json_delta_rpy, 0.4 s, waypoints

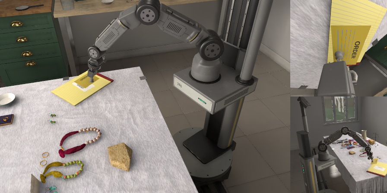R 524 -397 73, 23 -20 -95, 63 -72 30, 0. Base. Camera 904 715 843, -43 -66 -62, -82 57 -2

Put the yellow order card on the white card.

{"arm": {"position": {"x": 6.3, "y": -68.5, "z": -27.9}, "rotation": {"roll": 6.9, "pitch": 7.7, "yaw": -3.6}}}
